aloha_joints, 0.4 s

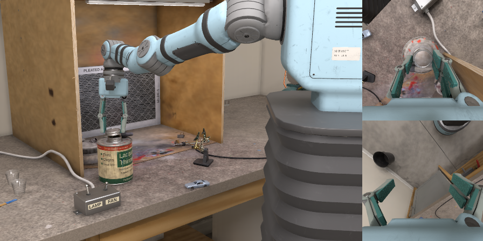R joints 68 21 46 9 -115 -16, 521 -387 1127, 0 0 -100, 0 100 0, 120. L joints 51 49 34 22 -103 -32, 347 594 1029, -17 0 -99, -13 99 2, 47. Torso joints 488. Camera -885 244 1353, 97 11 -23, 11 -99 0
[0.894, 0.853, 0.596, 0.383, -1.799, -0.562, 0.39, 1.185, 0.374, 0.806, 0.151, -2.010, -0.284, 1.00, 0.488]

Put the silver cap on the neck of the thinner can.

[0.951, 0.819, 0.528, 0.293, -1.790, -0.454, 0.32, 1.185, 0.375, 0.808, 0.153, -2.012, -0.283, 1.00, 0.488]
